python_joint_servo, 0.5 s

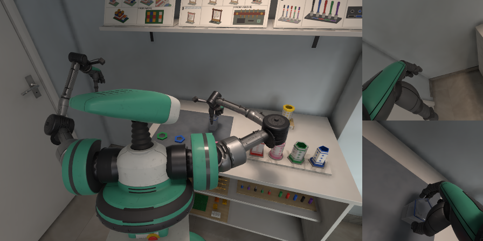R joints 126 71 -107 113 62 -71 67, 584 -315 77, 0 1 -100, 94 -33 -1, 58, tips 15 11 124, 24 84 126, 6 84 125, -10 40 66, -22 39 60. L joints 106 43 -42 73 58 -98 15, 669 328 287, 0 0 -100, -100 0 0, 96, tips 15 12 123, 21 -106 124, 4 -106 125, -13 -107 122, -28 -104 102. Torso joints 113. Base. Camera -386 -146 784, 81 2 -59, -1 -100 -5
right.servo_j([2.199, 1.247, -1.861, 1.979, 1.087, -1.239, 1.162])
right.gripper.move(0.058)
right.move_thumb(0.015, 0.011, 0.124)
right.move_index(0.024, 0.084, 0.126)
right.move_middle(0.006, 0.084, 0.125)
right.move_ring(-0.010, 0.040, 0.066)
right.move_little(-0.022, 0.039, 0.060)
left.servo_j([1.846, 0.751, -0.730, 1.271, 1.011, -1.712, 0.269])
left.gripper.move(0.096)
left.move_thumb(0.015, 0.012, 0.123)
left.move_index(0.021, -0.106, 0.124)
left.move_middle(0.004, -0.106, 0.125)
left.move_ring(-0.013, -0.107, 0.122)
left.move_little(-0.028, -0.104, 0.102)
torso.move(0.113)
base.move(0.000, 0.000, 0.000)

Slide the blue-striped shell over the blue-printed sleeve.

right.servo_j([2.197, 1.248, -1.861, 1.981, 1.084, -1.237, 1.164])
right.gripper.move(0.042)
right.move_thumb(0.015, 0.019, 0.124)
right.move_index(0.024, 0.073, 0.126)
right.move_middle(0.006, 0.074, 0.125)
right.move_little(-0.021, 0.038, 0.059)
